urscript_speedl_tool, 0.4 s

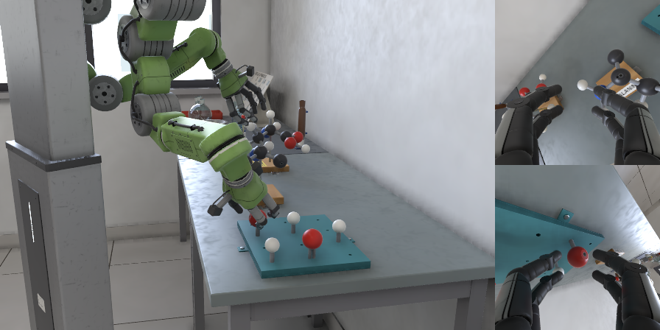R 15 373 1011, 22 72 66, -71 -34 61, 46, tips 18 -31 147, 18 31 147, -18 31 146, -18 -32 146. L 20 223 1435, 56 82 15, -41 43 -80, 47, tips 18 31 146, 18 -31 146, -18 -31 146, -18 31 146. Base. Camera 444, 0 26 97, 100 0 0

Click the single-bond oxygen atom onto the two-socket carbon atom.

speedl(in_tool([-0.001, 0.000, 0.004, -0.02, -0.01, -0.01]), a=5) # right
rq_move(164) # right
set_thumb([0.000, 0.004, 0.000]) # right
set_index([0.000, -0.004, 0.000]) # right
set_middle([0.000, 0.000, 0.000]) # right
set_ring([0.000, 0.003, 0.000]) # right
speedl(in_tool([0.000, 0.000, 0.000, 0.00, 0.00, 0.00]), a=5) # left
rq_move(160) # left
set_thumb([0.000, 0.000, 0.000]) # left
set_index([0.000, 0.000, 0.000]) # left
set_middle([0.000, 0.000, 0.000]) # left
set_ring([0.000, 0.000, 0.000]) # left
set_base([0.000, 0.000, 0.000])
